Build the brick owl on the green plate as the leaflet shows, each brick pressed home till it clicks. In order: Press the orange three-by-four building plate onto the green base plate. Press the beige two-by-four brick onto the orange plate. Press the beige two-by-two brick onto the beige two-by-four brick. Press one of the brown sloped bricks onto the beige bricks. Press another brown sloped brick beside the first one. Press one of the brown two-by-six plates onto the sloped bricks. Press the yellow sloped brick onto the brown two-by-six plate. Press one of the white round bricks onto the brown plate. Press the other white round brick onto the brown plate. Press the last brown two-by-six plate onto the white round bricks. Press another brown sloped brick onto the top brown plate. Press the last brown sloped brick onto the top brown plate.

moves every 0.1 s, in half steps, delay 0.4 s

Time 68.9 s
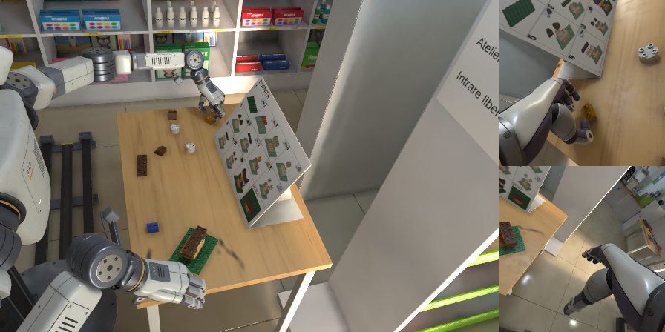C547 R487693338500600500597500525096t515488623i521606624m504606625r487607622l472604602e423674265 L497752548500600500416500554026t516481606i516425607m507457574r490460566l479460559e404696532

L500524500e504504498
L498514501
L500506500
hold
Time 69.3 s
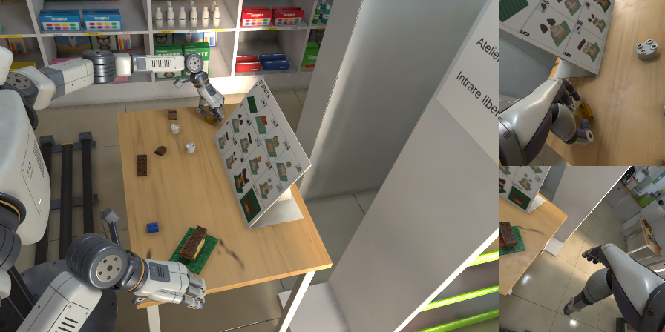C547 R487693338500600500597500525096t515488623i521606624m504606625r487607622l472604602e423674265 L497757547500600500416500554026t516481606i516425607m507457574r490460566l479460559e405698532

hold
Lt501495500i501505500
hold
Li501505500
Li500505500
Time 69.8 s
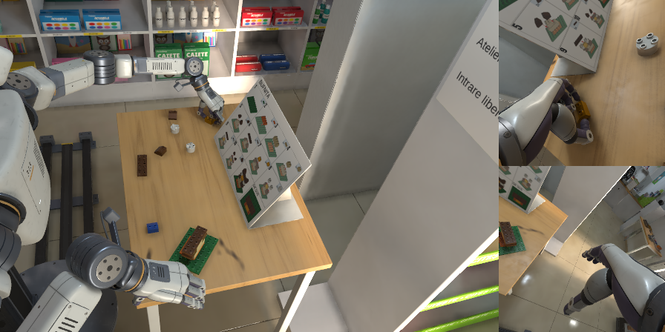C547 R487693338500600500597500525096t515488623i521606624m504606625r487607622l472604602e423674265 L497759548500600500416500554026t516481606i516425607m507457574r490460566l479460559e405698531

Li500505500
Lt500498500i500505500
Lt500499499i500501499
Lt500494498i501505497m500500497r500500498l500500499
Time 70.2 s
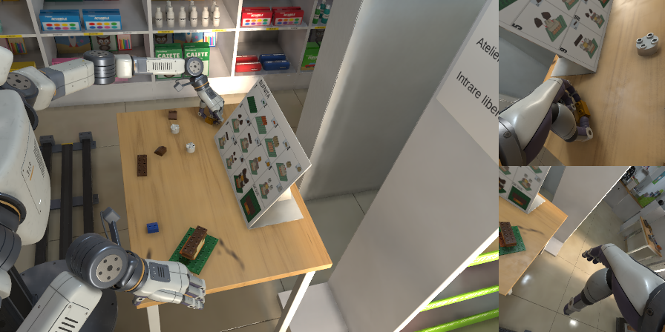C547 R487693338500600500597500525096t515488623i521606624m504606625r487607622l472604602e423674265 L497759547500600500416500554018t517477606i517430607m507457574r490460566l479460559e405698531

Lt501489496i502510495r500500497l500500497
Lt501488496i502511495m500500497
L500496500t501487496i502513495m500500497r500500497
L500482500m500500497r500500497l501499498
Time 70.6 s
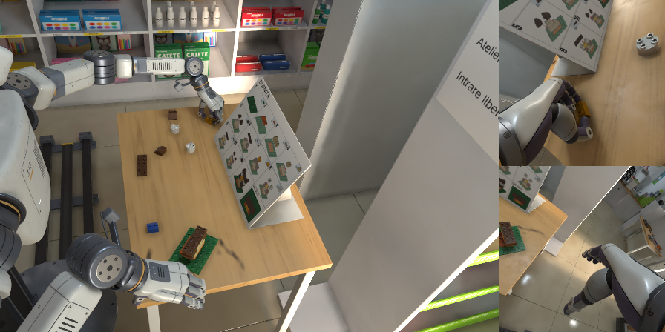C547 R487693338500600500597500525096t515488623i521606624m504606625r487607622l472604602e423674265 L497759547500600500416500554016t517476606i517433607m507457573r490460565l479460559e405698531

L500464496m500500497l501499498
L500444478500492500500t501487495m500500497r500500497l501499498
L498432454500482500500m500500497l500500498
L496438419500472500500m500500497r500499497l500500498
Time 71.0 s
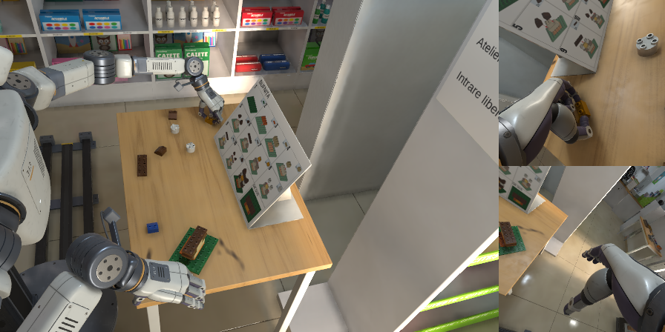C547 R487693338500600500597500525096t515488623i521606624m504606625r487607622l472604602e423674265 L497758547500600500416500554016t517475607i517433607m507457570r490460562l479460556e405698532

L496454392500462500500
L496470376498458501500m500499497r500499498l500499498e463472515
L496478371497456499500
L495482369497454499500
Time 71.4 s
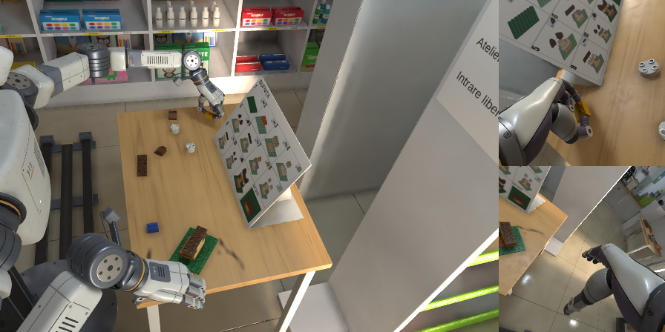C547 R487693338500600500597500525096t515488623i521606624m504606625r487607622l472604602e423674265 L497745538500600501410500544016t517475607i517433608m507457566r490460559l479459553e397693536

L496486371498454501500m500499499r499499499
L498486370498454501500
L499488372498454501500
L497490373500454500500
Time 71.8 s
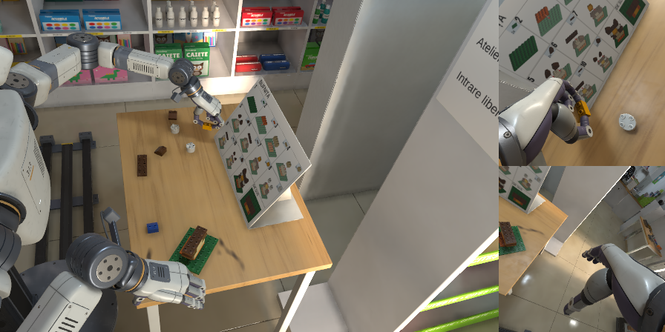C547 R487693338500600500597500525096t515488623i521606624m504606625r487607622l472604602e423674265 L496740509500600501401500511016t517475607i517433608m507456563r490459557l478459551e392689538

L497494373500454500500
L498496370500454500500e607526438
L497496373498454501500e612522421
L497496373500454500500e614524403
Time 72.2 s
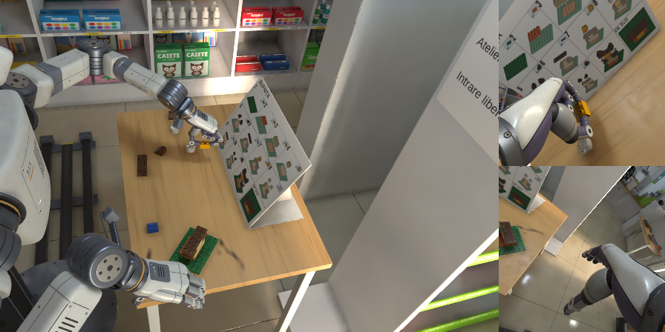C547 R487693338500600500597500525096t515488623i521606624m504606625r487607622l472604602e423674265 L495737482500600500402500478016t517475607i517433608m507455563r490458556l478458551e405693533

L496498371500456500500e608526388
L496500371501456502500e606504378
L497500373499454503500e600466376
L496502374500454500500e590446370
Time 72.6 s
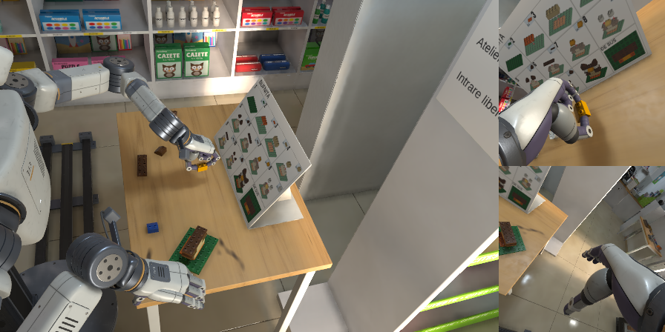C547 R487693338500600500597500525096t515488623i521606624m504606625r487607622l472604602e423674265 L494736456501600500415500448016t517475607i517433608m507455563r490458556l478458551e428698517

L495502377500456500500e575436367
L496504383500458500500e559436366
L499504397500462500500e539446376
L498508413500470500500e522472394
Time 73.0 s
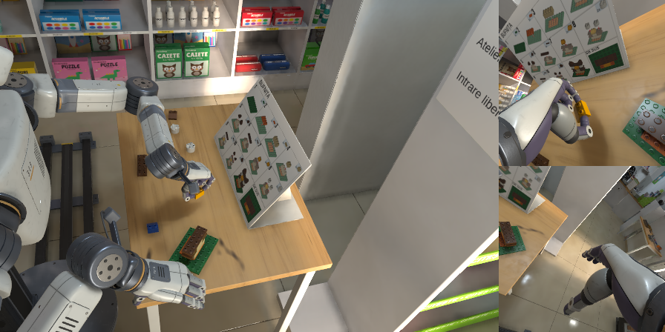C547 R487693338500600500597500525096t515488623i521606624m504606625r487607622l472604602e423674265 L494737429500600500436500423016t517475607i517433608m507455563r490458556l478458551e448694492

L498512431498476501500e510486420
L499518462498486501500e504496455
L499520485e500508482
hold
